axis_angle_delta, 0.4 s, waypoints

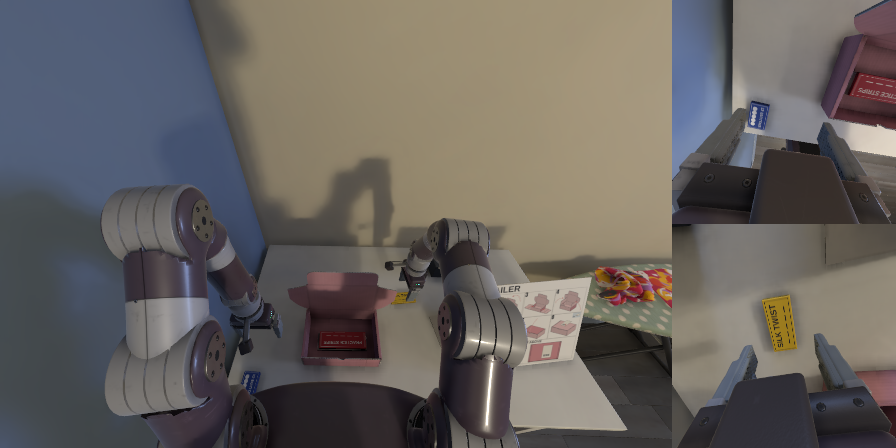R 502 -256 869, 1 1 -100, -99 -12 -2, 75. L 294 219 971, 0 0 -100, 0 -100 0, 94. Base. Camera 25 1 1650, 73 1 -69, 2 -100 0

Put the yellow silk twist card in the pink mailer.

right position: 0.5 0.3 -7.4; rotation: -0.68 0.74 0.01 0.8
left position: 0.0 0.0 0.0
base: 0.0 0.0 0.0
